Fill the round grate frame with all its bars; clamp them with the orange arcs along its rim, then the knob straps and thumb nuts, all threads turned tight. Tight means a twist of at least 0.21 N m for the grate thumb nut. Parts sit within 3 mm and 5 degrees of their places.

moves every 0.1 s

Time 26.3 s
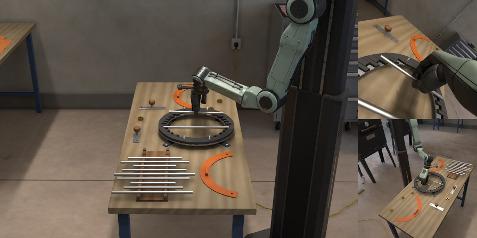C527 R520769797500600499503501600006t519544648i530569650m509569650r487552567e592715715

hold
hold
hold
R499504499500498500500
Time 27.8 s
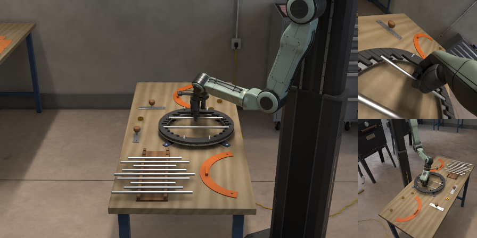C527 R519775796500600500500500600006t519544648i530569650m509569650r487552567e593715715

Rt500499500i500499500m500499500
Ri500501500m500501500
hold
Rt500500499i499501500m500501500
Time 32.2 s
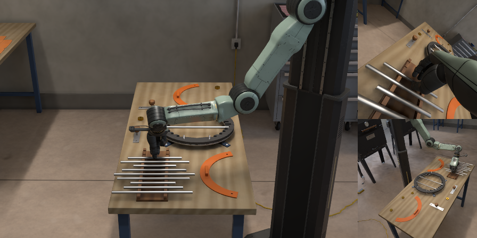C527 R473774707500600500501500600015t519539649i531573650m508574650r487548580e560703691

R500512500500499501500
R500506500
R501502500500500500500
Rt500498500
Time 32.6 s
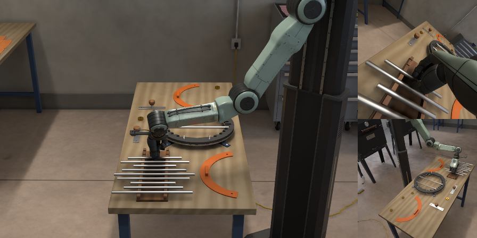C527 R473778707500600500501500600014t519540649i531573650m508574650r487548580e560703691

Rt500498500
hold
Rt500497500
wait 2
Ri500497500m500499501
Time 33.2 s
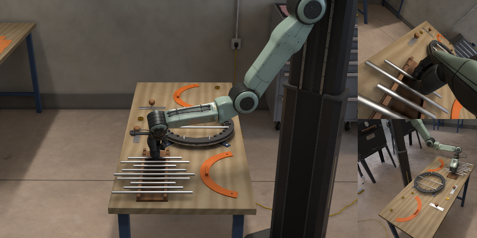C527 R473778707500600500501500600014t520540648i531573650m508574650r487548580e560703691

R499500499i500494500m500496501
Rt500498501i500494500m500495500
Ri500493500m500494500
Ri499498499m500494499
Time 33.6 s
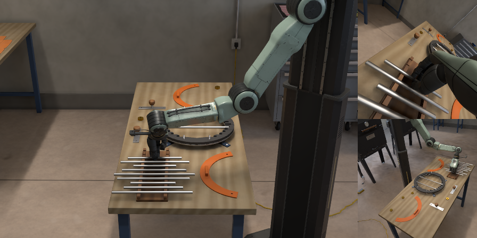C527 R473778707500600500501500600009t519540648i532567651m508568651r487548580e560703691

Rm500497500
Rt501509498i498493498m500496498r500500499
Rt502518494i498488496m500492495r500500496
Rt503525490i497485494m499489493
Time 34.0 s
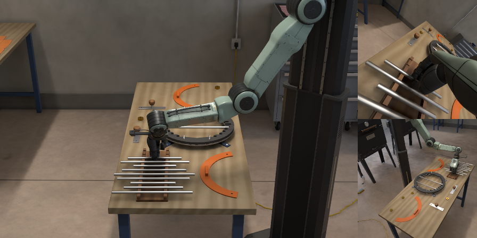C527 R473778707500600500501500600006t519541648i531566651m509567650r487549577e560703691

Rt503524491i497485494m499489494r500500496
Rr500500497
Rr500500497
R500498499r500501497
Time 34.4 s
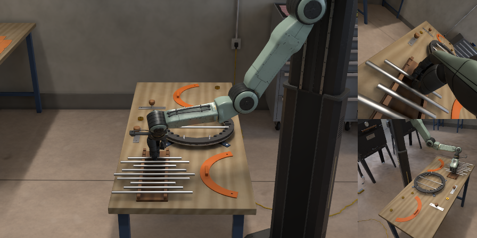C527 R473778707500600500501500600006t519542648i531566651m508567650r487549573e560703691

R500491500
R501481501r500501497
R504468507
R508460515499500500500r500501497
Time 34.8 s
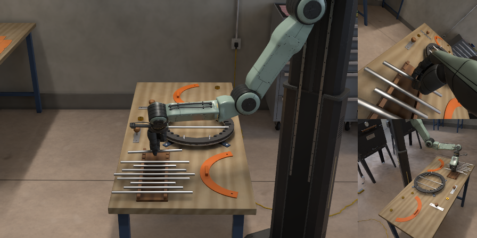C527 R474767709500600500501500600006t519541648i531566650m509567650r487550570e562705691

R513463528498500500500
R518471539498500500500
R521482545498500499500i497487495r500501499
R523491548497500499500
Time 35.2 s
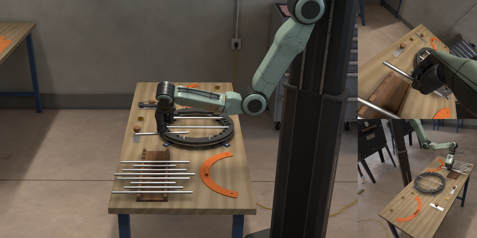C527 R482757726500600496501504600006t519541648i531566650m509567650r487551568e570709698

R523497549497500500500
R523499550498501500500
R523500550498501500500
R523500549498500500500
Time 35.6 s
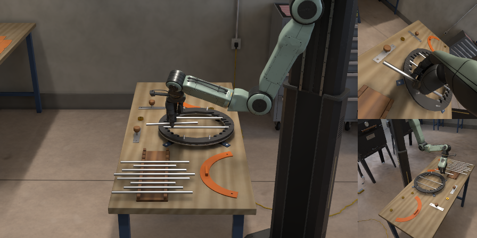C527 R492756748499600491501509600006t519541648i531566651m509567650r487551567e579712705

R523499549498500500500
R523499549498500500500
R523499549498500500500
R523499549498501500500
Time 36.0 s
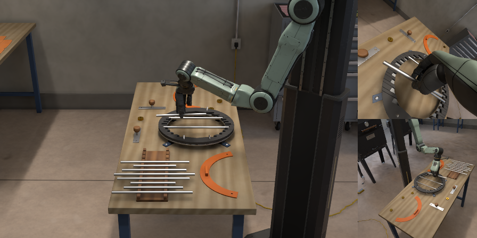C527 R501756766499599487501513599006t519541648i531566651m509567650r487551567e584713712

R523500549497501500500
R523501549497500500500
R523503550498500500500
R522507548499500500500
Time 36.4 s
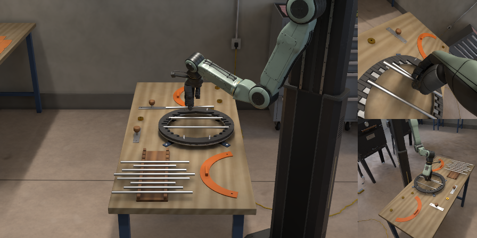C527 R512757788499598482501518598006t519541648i531566651m509567650r487551567e585712720

R520516542499500500500
R516524534499501500500
R510524521499501500500
R504520508
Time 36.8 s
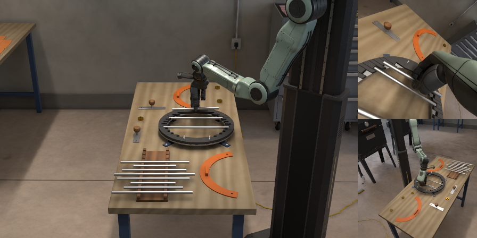C527 R519767803499598478502522598006t519541648i531566651m509567650r487551567e585711726

R500511501
R500503499
hold
hold
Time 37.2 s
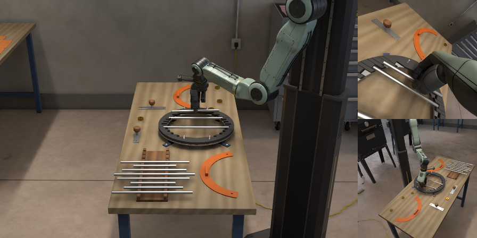C527 R519769803499598479502521598006t519541648i531566651m509567650r487551567e585711726

hold
R500504499500502500500
R501509498500504501500
R501510499500504501500
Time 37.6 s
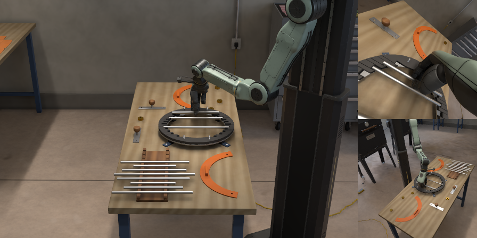C527 R519771803498598479505521598006t519541648i531566651m509567650r487551567e586711726

R500509500
R500505500
hold
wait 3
Rt502512496i498493497m499494497
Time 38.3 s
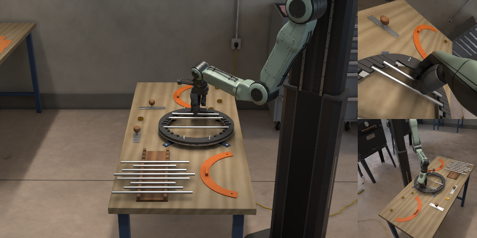C527 R519774803497598480506521598006t519541648i531566651m509567650r487551567e586711725

R500501500t499500500i500499500m500499500
Rt500499500i500501500m500501500
hold
Rt500499500i500501500m500502500
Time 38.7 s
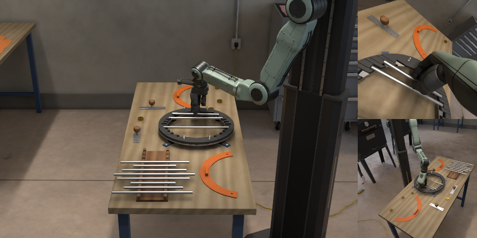C527 R519774803497598480506521598008t519541648i532568651m509567650r487551567e586711726

Rt500498500m500503500
Rt500495500i500503499m500505499
Rt500494500m500506500
Rm500507501
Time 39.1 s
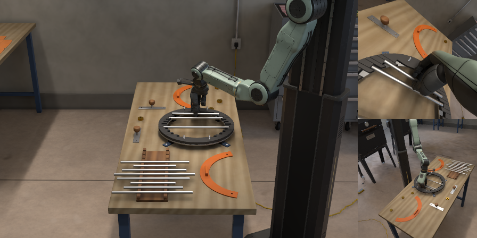C527 R519774803497598480506520598009t519540647i532570650m508568648r487551567e586711725

Rt500493502
Rt500493502m500508502
Rt501496502i499498500m500503502r500497512
R501497501t501501500i499497499m500501501r500497510
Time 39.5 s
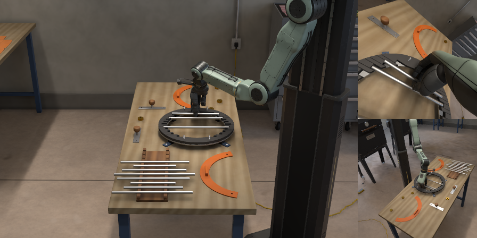C527 R519773803497598480506520598010t519540647i531571650m508568648r487550570e586711725

R501488501t501503500i499496499m500499500r500500503
R498476496500500500500t500502499i499498499m500499499r500500497
R493465486501500500500t500499502i500505501m500505501r500499504
R488465472502500499500r500499506
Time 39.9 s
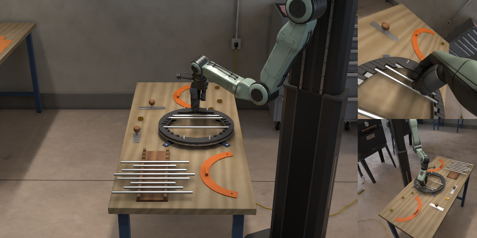C527 R518766802497598480506520598007t520542647i530567649m508568648r487549574e586712724

R483473460502499499500t500498501
R479484452502499500500
R478493448502499500500
R477498448502499499500
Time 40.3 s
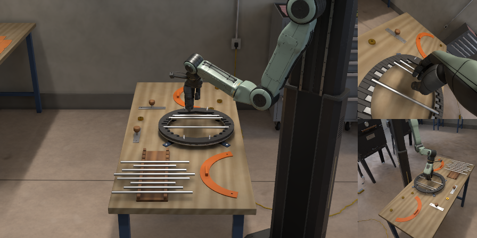C527 R510756781498599485505515599015t520539648i531573650m508573650r487548580e585713716

R477499448502499500500
R478500447502499500500
R478501448502499500500
R477500448502499500500
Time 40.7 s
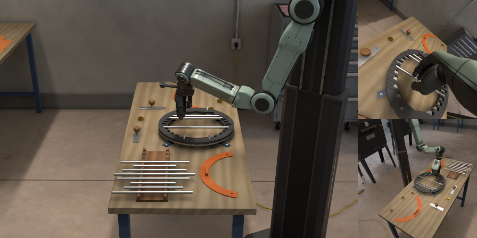C527 R500756759499599489504511599015t520539648i531573650m508573650r487548580e584714709

R477500448502499500500
R478500448502499500500
R478500449502499500500
R478500449502499500500
